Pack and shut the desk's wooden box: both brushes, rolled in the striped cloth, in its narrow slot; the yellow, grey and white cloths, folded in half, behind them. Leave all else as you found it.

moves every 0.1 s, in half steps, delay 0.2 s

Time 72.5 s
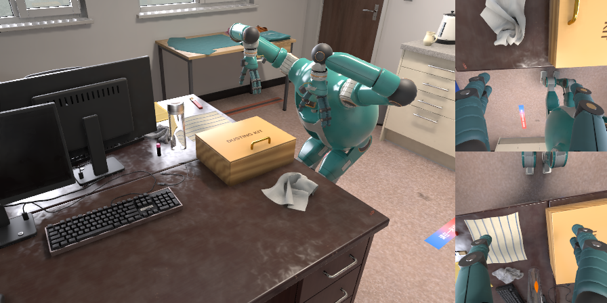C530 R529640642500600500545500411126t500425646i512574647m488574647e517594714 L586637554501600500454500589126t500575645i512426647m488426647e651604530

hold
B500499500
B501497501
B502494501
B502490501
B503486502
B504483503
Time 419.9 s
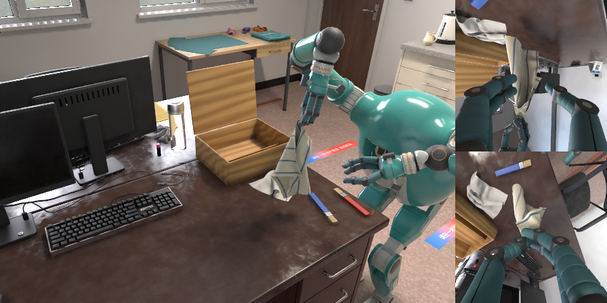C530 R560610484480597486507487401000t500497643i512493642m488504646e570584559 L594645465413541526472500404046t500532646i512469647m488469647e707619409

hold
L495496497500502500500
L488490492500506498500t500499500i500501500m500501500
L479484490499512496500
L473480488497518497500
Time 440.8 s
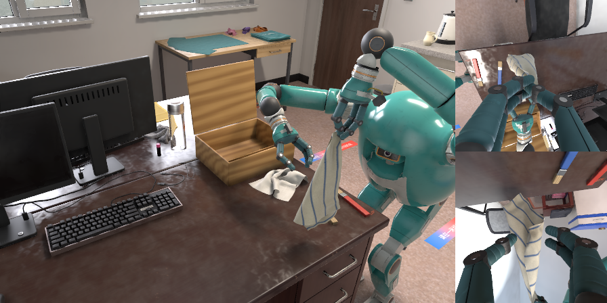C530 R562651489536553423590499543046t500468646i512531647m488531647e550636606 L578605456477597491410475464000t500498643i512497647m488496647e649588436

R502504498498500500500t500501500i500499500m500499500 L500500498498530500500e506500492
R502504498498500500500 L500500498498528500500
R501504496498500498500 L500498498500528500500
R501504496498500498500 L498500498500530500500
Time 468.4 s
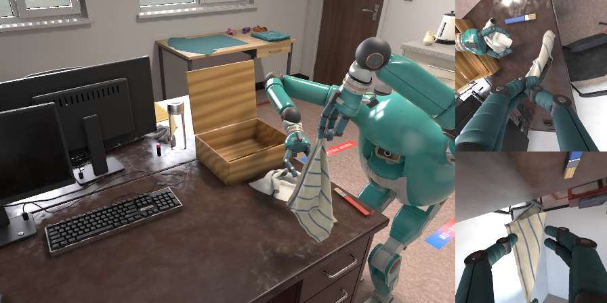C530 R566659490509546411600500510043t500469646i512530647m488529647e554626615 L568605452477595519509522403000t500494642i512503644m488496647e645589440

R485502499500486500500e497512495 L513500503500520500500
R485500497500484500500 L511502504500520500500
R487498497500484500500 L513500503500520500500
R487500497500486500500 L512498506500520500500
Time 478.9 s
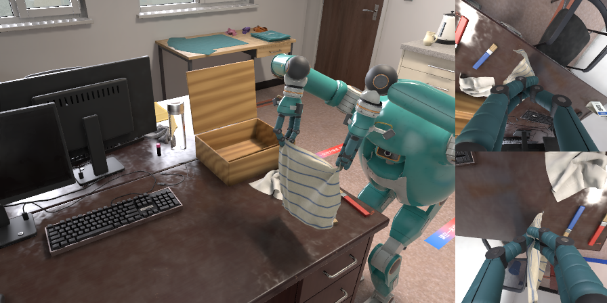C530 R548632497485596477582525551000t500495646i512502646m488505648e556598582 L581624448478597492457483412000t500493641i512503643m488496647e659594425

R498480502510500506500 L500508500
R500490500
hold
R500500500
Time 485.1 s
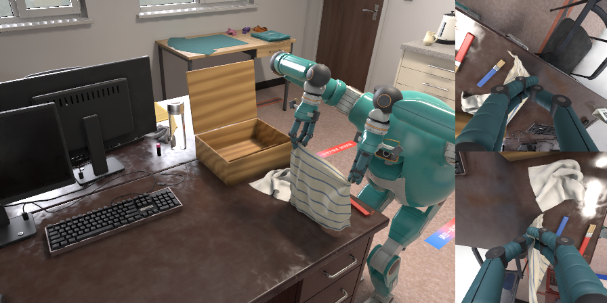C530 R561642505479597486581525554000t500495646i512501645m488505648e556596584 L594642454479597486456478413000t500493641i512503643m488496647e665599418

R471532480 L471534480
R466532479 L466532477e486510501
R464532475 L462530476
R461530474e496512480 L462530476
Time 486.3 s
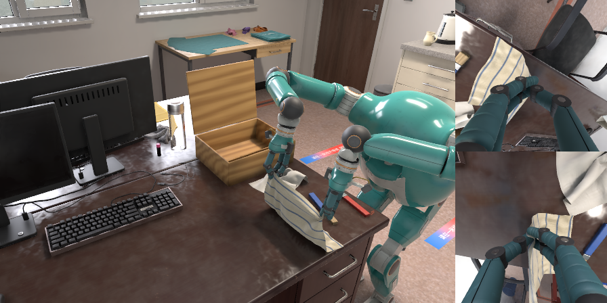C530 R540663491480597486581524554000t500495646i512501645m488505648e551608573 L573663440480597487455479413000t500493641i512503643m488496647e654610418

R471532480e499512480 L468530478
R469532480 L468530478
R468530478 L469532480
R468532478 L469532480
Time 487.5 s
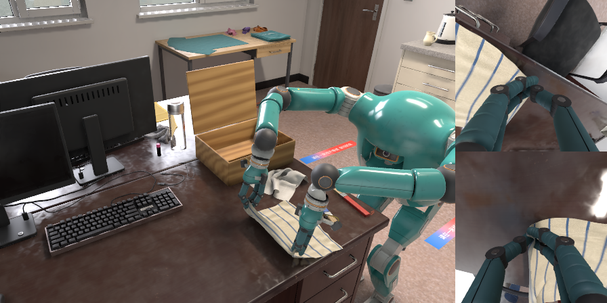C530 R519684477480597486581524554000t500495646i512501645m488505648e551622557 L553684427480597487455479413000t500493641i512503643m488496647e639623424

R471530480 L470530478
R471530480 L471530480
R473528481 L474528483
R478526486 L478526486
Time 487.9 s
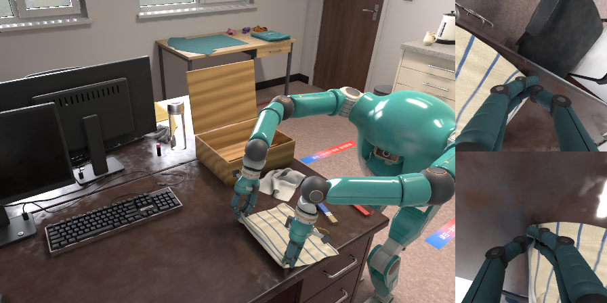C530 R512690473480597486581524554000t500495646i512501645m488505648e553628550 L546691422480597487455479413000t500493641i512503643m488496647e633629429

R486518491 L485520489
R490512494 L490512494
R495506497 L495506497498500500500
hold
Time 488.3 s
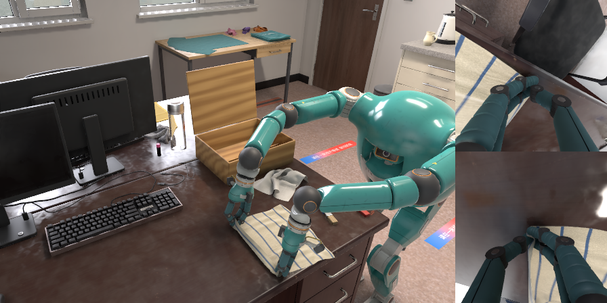C530 R508695470480597486581524554000t500495646i512501645m488505648e556633543 L542696419479597487455479413000t500493641i512503643m488496647e628633434

hold
L500500500
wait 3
R500500498 Li500515491
Rt500510494i500495497m500490494 L498500498t500491493i500508495m500516491
R497500497t500503498i500501500m500496497 Lt500503500i500499500m500507496
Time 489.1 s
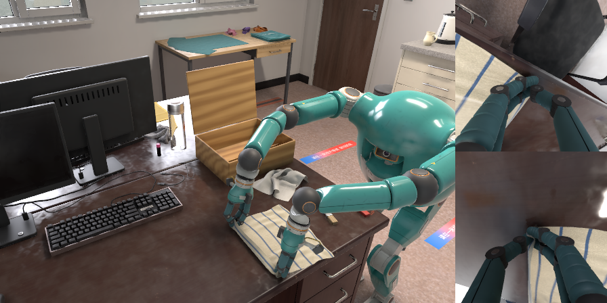C530 R508696470480597486581525553000t500495646i512501645m488505648e557633542 L541696419479597486456478413000t500493641i512503643m488496647e628634435

R495500497t500489500i500513501m500510498 L495500497t500520504i500484503m500491499
R493500495t500496500i500507502m500503499 L493500495t500514505i500492503m500498500
R488500494t500487500i500514501m500512499 L488500492t500524506i500483504m500487500
R486500493t500495500i500505500m500505500 L487498489t500523508i500488505m500489502
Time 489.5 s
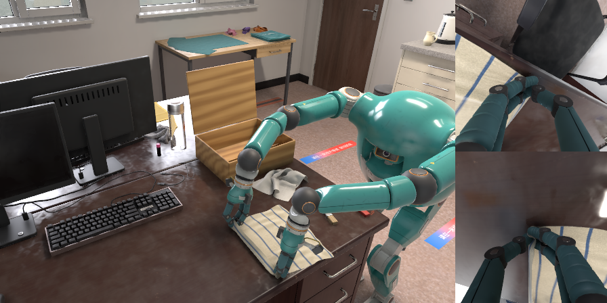C530 R507696469480597486581525553000t500493645i512505646m488506647e558634540 L541696418479597487456478413000t500495640i512503643m488497646e627634436

R487492495t500489500i500511500m500511500 L490492490498504498500t500535507i500479505m500478501
R489480496t500493500i500507500 L492480492498508498500t500542508i500479505m500471503
R496462499t500495500 L497460497498512498500t500545507i500479505m500469503
R502448502t500498500i500503500 L503446503497516497500t500508501m500493501
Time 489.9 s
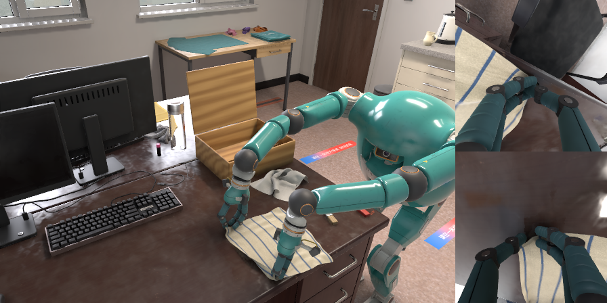C530 R504695468480597486581524553016t500483645i512516646m488516646e561635535 L538695416480597486454478414000t500500638i512501642m488497643e623635441

R509444504502502498500t500499500 L508446506499514496500t500491499i500495500m500503500
R512452506503504495500t500499500m500501500 L512452509501512496500t500498499i500502500m500501500
R518456506 L517456511501510496500t500490497i500510497m500510498
R523458509503502495500t500499500i500501500m500501500e488466527 L518456514501508496500t500495500i500498500m500503500
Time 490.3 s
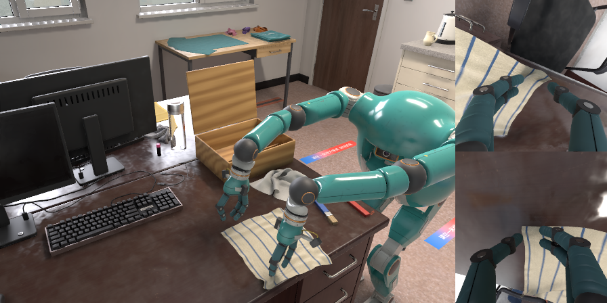C530 R504685468480597487581524553027t500478645i512521647m488521646e562630535 L539685417480597487445478419039t500533646i512480646m488473647e623630442

R524458517503504495500e486462528 L522458517501508494500t500496501e519472483
R529460518503504495500t500499500i500501500m500501500 L527458520501510494500t500498501i500492501e522464479
R535456517501504496500 L530454524501510496500i500496501
R541468519503502495500t500499500i500501500m500501500 L535470529503508493500m500499500
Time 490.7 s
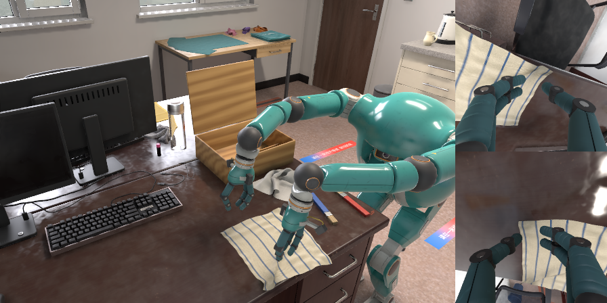C530 R509676471483598489583520552029t500477645i512522647m488522646e560624539 L543676420483598489439481423030t500526645i512481646m488478646e626624437

R542464521503502495500 L538464530503508495500i500499500
R547466524501504496500m500501500 L541464534503510495500i500499500m500499500
R553468527501504496500 L545468537501510496500
R556472528503502493500t500499500i500501500m500501500 L548472540501510496500i500499500m500499500
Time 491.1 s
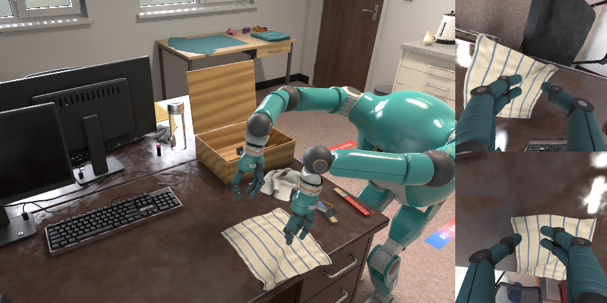C530 R518667475486599491585517550030t500476645i512523647m488523647e556616548 L550667426486599491433484428031t500525645i512477647m488477646e633617432

R560474531503502493500e494470536 L553474543503508493500
R562476531503504495500 L553478545503508493500
R558482530503504495500 L551482542501508496500
R551486527 L545486537501508496500t500501500i500499500
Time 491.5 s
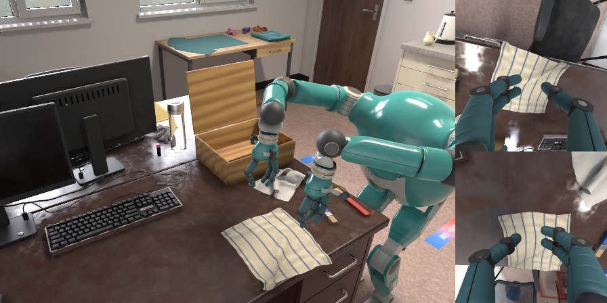C530 R530661481489599492587513548032t500475645i512524647m488524647e554611557 L561661435489599493428487432032t500525645i512476647m488476646e641612426

R539490520501500496500 L535492527
R527494512 L523496519502504498500
R514498507 L512498509
hold
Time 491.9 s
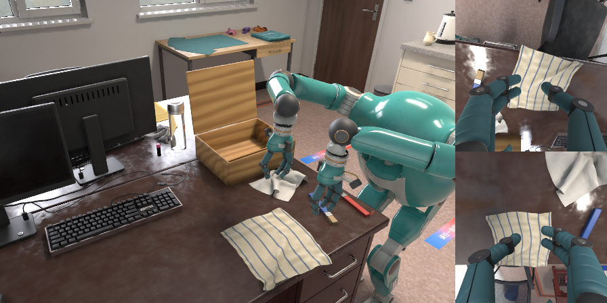C530 R542658487491599494588511547032t500475645i512524647m488524647e553608564 L571658443491599493424489436033t500525645i512476647m488476646e646610423

hold
hold
R506502501502502500500 L508502506
R513502503t500499500i500501500m500501500 L518502514502500498500m500499500
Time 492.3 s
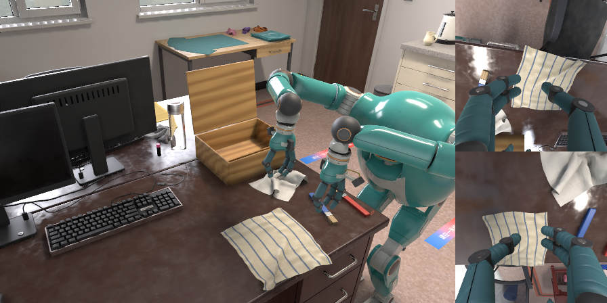C530 R543657488492599494588510547032t500475645i512524647m488524647e553607565 L573657444491599494423490437033t500526645i512475647m488476646e647610422

R522502505500502498500 L530502522502502498500
R528504508500504498500t500499500 L540502530502504498500t500501500i500499500m500498500e522492489
R535508509502504498500t500499500i500501500m500501500 L548504538502504498500m500499500e526490488
R539508510502504498500t500499500i500501500m500501500 L553506543502504498500t500501500i500498500m500499500e522494489
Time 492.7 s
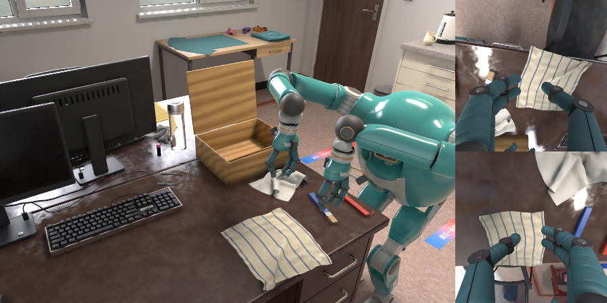C530 R547658489493600495589509545034t500474645i512525647m488525647e553607565 L578658448493600495422491438034t500526645i512475647m488475647e649610421

R541512511502504498500t500499500i500501500m500501500 L554508547503504497500t500501500i500499500e519494492
R541514511501506496500t500499500i500502500m500502500 L552508548503504497500t500501500i500499500m500499500
R541516511501506496500t500499500i500501500 L549510546501506496500t500501500i500499500
R541516509502504498500t500499500i500501500e500498502 L547512545501506496500t500501500m500498500
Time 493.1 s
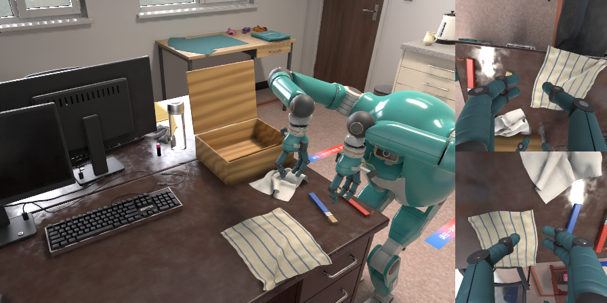C530 R556660491494600496590507543036t500473646i512526647m488526647e553607567 L589659458494600496420493440036t500527645i512474647m488474647e654608419

R539518510503504497500t500499500e502496500 L547514545503504497500t500501500i500499500
R539520510503504495500t500499500i500501500m500501500e502498498 L546514547503504497500t500501500i500499500
R541520509501504496500 L544516548501506496500
R539520510502504498500 L541518546501506496500
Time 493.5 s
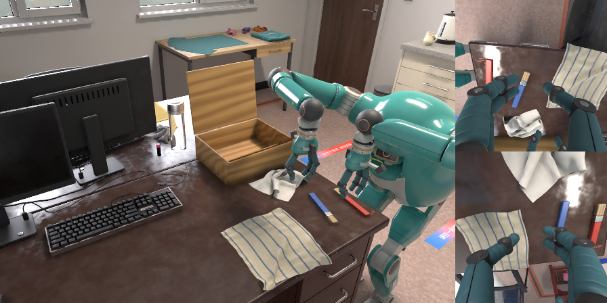C530 R565664494496600498592504539038t500472646i512527647m488527647e553607567 L600662468496600498418495443039t500528645i512473647m488473647e656607418

R537524510502504498500 L539522544502506498500
R539528508502506498500 L539528544502508498500
R539530508 L537534547502510498500
R537532508500504498500 L535538547502510498500e478502511
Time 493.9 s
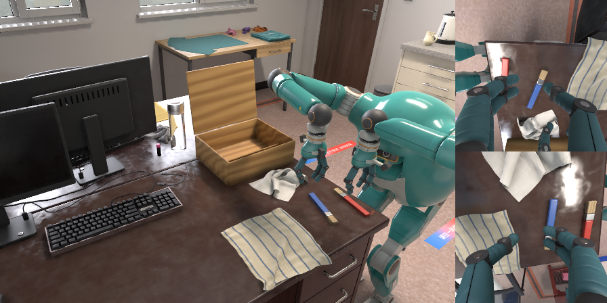C530 R574669496498600499593502536039t500471646i512527647m488528647e552607567 L609666478498600498415497447039t500529645i512473647m488472647e654607419

R535536509500506498500 L533542546502508498500
R535538509502506498500 L531544546502508498500
R532536507 L526542541502508500500
R528530506500502498500 L521538536502506500500
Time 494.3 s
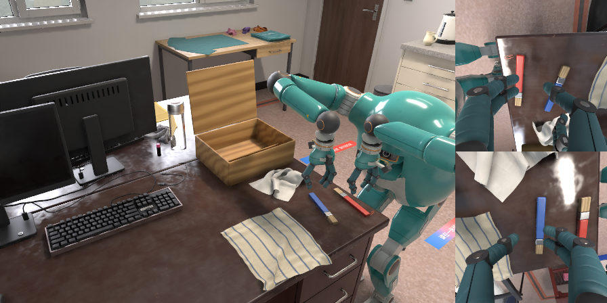C530 R582677498499600499595501532039t500471646i512527647m488528647e552610565 L617675488499600499412499453039t500529645i512473647m488472647e649609421

R519522504500502498500e502502491 L516528527502504498500
R513516503502502500500 L510518518
L504510509502502500500
hold
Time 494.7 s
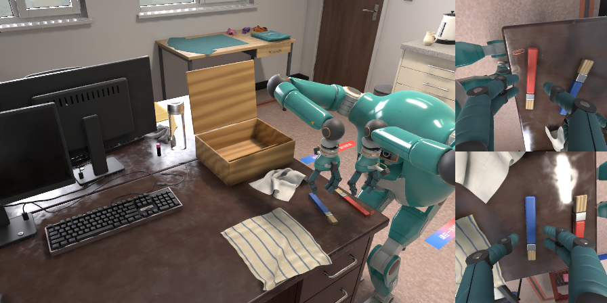C530 R587682499500600500595500531039t500471646i512527647m488528647e552612563 L621682495500600500410500457039t500529645i512473647m488472647e642612425

R500500500 L500500498
hold
hold
R500504500 L498504500
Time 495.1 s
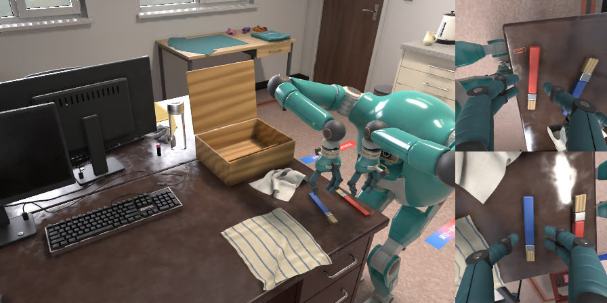C530 R588683499500600500595500530039t500471646i512527647m488528647e552612562 L621683496500600500409500458039t500529645i512473647m488472647e642613425

R498508500m500499500 L498508498
R498514500 L498512498
R498518498500502500500t500501500i500499500 L495518497t500499500i500501500m500501500
R498522498 L493522497
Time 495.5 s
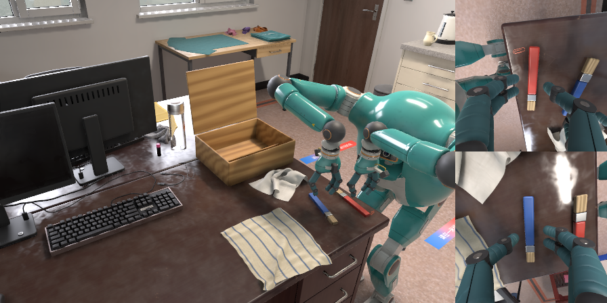C530 R587684499500600500595500530039t500471646i512527647m488528647e552612562 L621684496500600500409500458039t500529645i512473647m488472647e641614425

R496524499m500499500 L495524497
R498526500 L498526498m500501500
R500526500498502500500 L498526500
R500524500 L498526500
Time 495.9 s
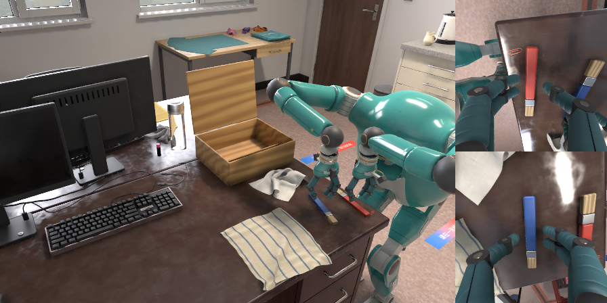C530 R587689499500600500596500529038t500472646i512527647m488527647e551615561 L620689495500600500410500457038t500528645i512473647m488473647e640617425

R500524500t500501500i500499500 L500524500t500499500i500501500
R500522500 L500522500
R500518500 L502520500
R500514500 L500516500
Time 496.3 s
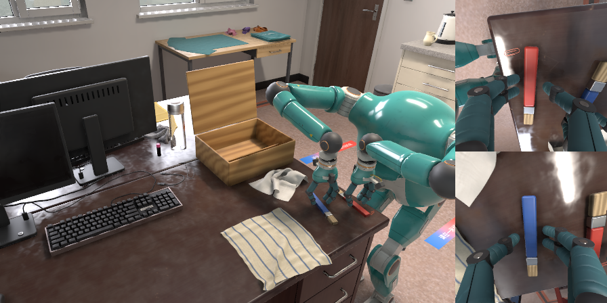C530 R587695498500600500596500529037t500473646i512526647m488526647e551618561 L620695495500600500409500458037t500527645i512474647m488473647e639621425

R500510500 L500510500e497498503
hold
hold
Rt500504500i500496500m500496500 Lt500496500i500504500m500504500
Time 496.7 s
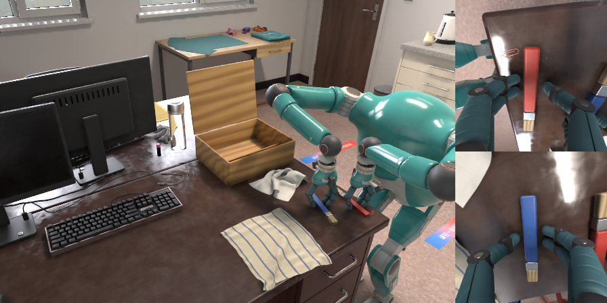C530 R587697498500600500596500529036t500473646i512526647m488526647e550620560 L620698495500600500409500458036t500527645i512474647m488474647e638622425

Rt500512500i500488500m500488500 Lt500488500i500512500m500512500
Rt500512500i500488500m500488500 Lt500488500m500512500
Rt500508500i500492500 Lt500492500i500508500
Rt500503498i500498499m500498499 Lt500497498i500502499m500502499
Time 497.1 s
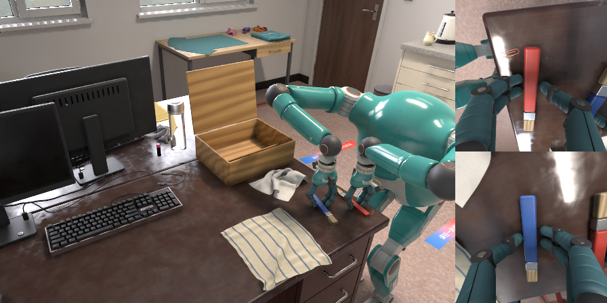C530 R587697498500600500596500529023t500480646i512520647m488520647e550620560 L620698495500600500409500457023t500520646i512480647m488480647e638622425

Rt500508496i500494497m500495497 Lt500492496i500506497m500505497
Rt500513494i500491496m500491496 Lt500487494i500509496m500509496
Rt500512495 Lt500488495
Rt500512495i500490497m500490497 Lt500487495i500510497m500510497
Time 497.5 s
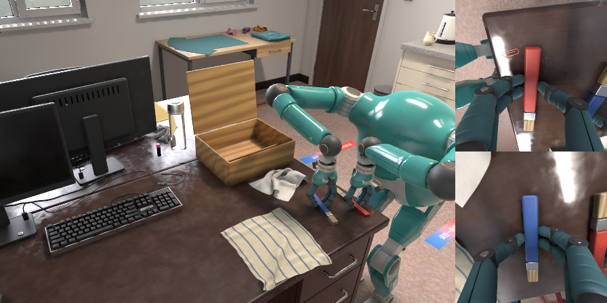C530 R587697498500600500596500529020t500482645i512519646m488518646e550620560 L620698495500600500409500457020t500518645i512482647m488482647e638622425

hold
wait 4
R498492500 L500494500
R498482500 L500484500
R500468498e505476503 L500472500
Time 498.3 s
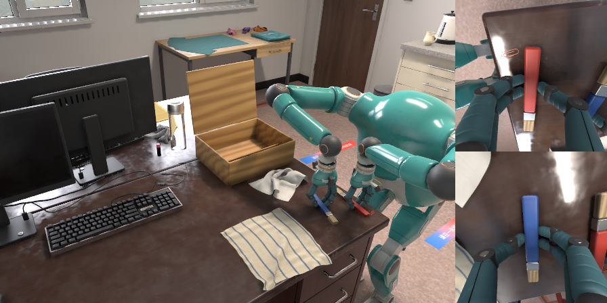C530 R587697498500600500596500529019t500483645i512519646m488518646e550620560 L620698495500600500409500458019t500518645i512482646m488482646e638622425

R498462498 L500466500
R492464494500498500500 L497466495
R487468487500496500500 L491468490
R477474479502496500500 L486472483
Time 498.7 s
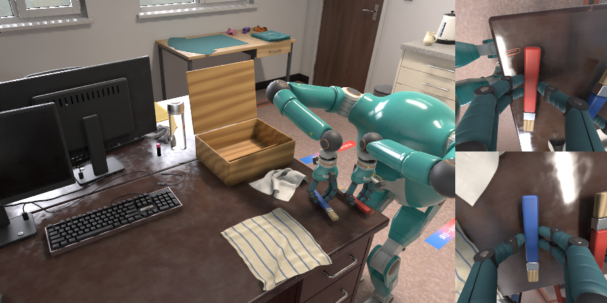C530 R587691498500600500596500529019t500483645i512518646m488518646e551616561 L620692495500600500409500458019t500518645i512482646m488482646e640619425

R469478470502496500500 L480474474
R461482462500496500500 L476476465
R455484455500494500500e506500480 L472478459
R450486452500494500500e508500473 L470482458
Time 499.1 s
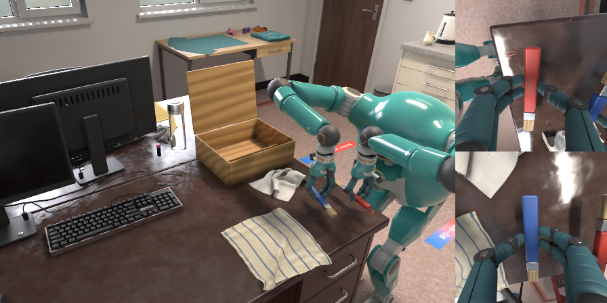C530 R582685494500600500595500531019t500483645i512518646m488518646e552615560 L617686492500600500409500457019t500518645i512482646m488482646e643616423

R450488450498496500500e509504469 L469482456498500500500
R450492450498496500500e511506467 L469482454
R452494451500494502500 L469482456
R455498455 L474482457
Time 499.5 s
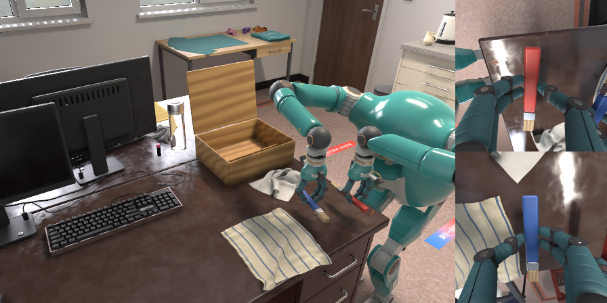C530 R571682483501600500594499535019t500483645i512518646m488518646e553615555 L611682482500600500409500458019t500518645i512482646m488482646e649614419

R460502458498496500500 L476482458
R460504460498496500500 L477480460
R462506459 L479480460
R462510457500496502500 L478482458
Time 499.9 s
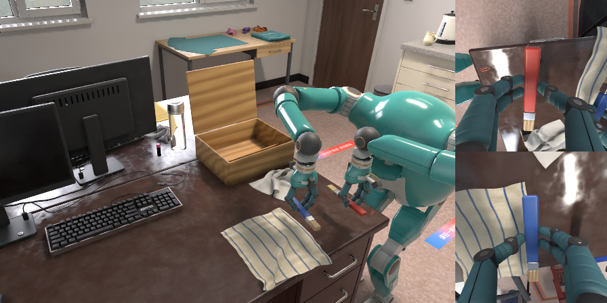C530 R561681473500600500592499538019t500483645i512518646m488518646e556618547 L604677473500600500409500458019t500518645i512482646m488482646e653614417

R462514459 L480484455e515492495
R467514462498498500500 L480484459
R470512468498498500500 L484486467
R479512478 L488492476
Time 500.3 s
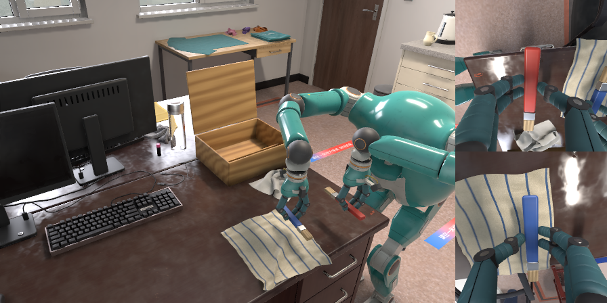C530 R553684464500600501591500541019t500483645i512518646m488518646e561622537 L600674463500600500409501458019t500518645i512482646m488482646e657613415

R487508487500498502500 L492494483
R494504493 L496496493
hold
L500500500
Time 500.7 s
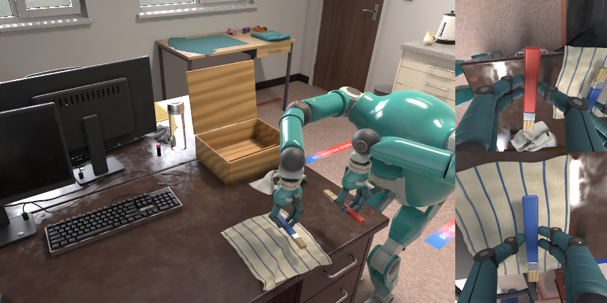C530 R548686459500600500591500542019t500483645i512518646m488518646e565626531 L597671458500600500409500458019t500518645i512482646m488482646e658613415

R498500500
hold
hold
R502502500
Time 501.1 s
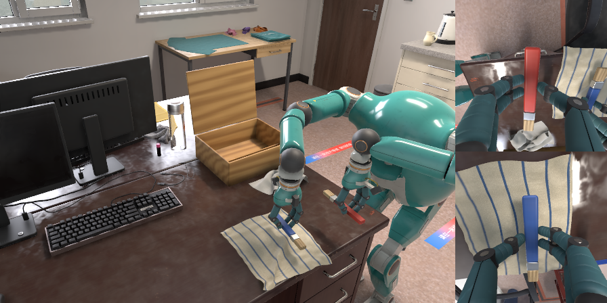C530 R547686458500600500591500542019t500483645i512518646m488518646e566626530 L597671457500600500409500458019t500518645i512482646m488482646e658613415

R500506498 L498500498
R500512498 L495502497
R500516500 L495502497
R500520500 L495502497
R498520498 L493502495
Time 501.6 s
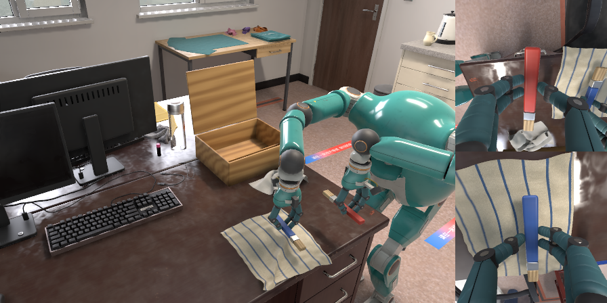C530 R547688458500600500591500542019t500483645i512518646m488518646e566627530 L596671457500600500409500458019t500518645i512482646m488482646e658613415

R500520498 L493504495
R500520500 L495504495
R500520500e500504502 L495502497
R500516500 L495502497
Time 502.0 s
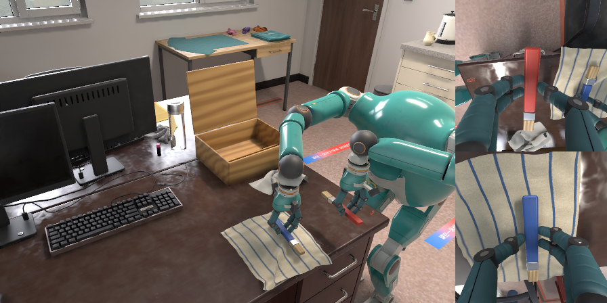C530 R547692458500600500591500542019t500483645i512518646m488518646e566629530 L595672456500600500409500458019t500518645i512482646m488482646e657614415

R500510498 L495500497
R498508500
R498504500
L500500500
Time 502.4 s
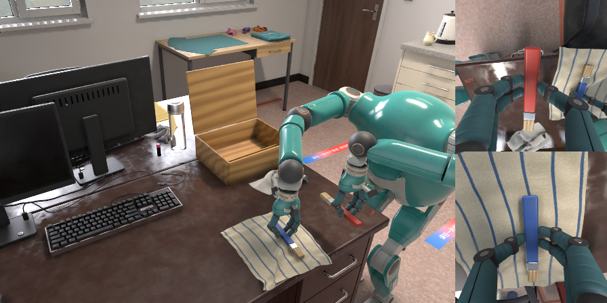C530 R547696458500600500591500542019t500483645i512518646m488518646e566631529 L594672455500600500409500458019t500518645i512482646m488482646e657614415

R500500500 Lt500488496
hold
Rt500508497i500492497m500492497
R500500500t500503499i500497499m500497499
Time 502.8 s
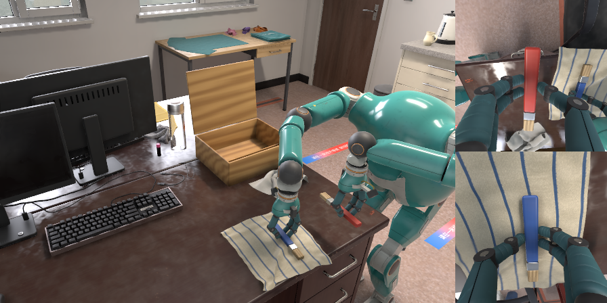C530 R547696458500600500591500542019t500483645i512518646m488518646e566631529 L594672455500600500409500458019t500518645i512482646m488482646e657614415

Rt500499500i500501500m500501500
Rt500498500i500502500m500502500
Rt500497500i500504500m500504500
hold
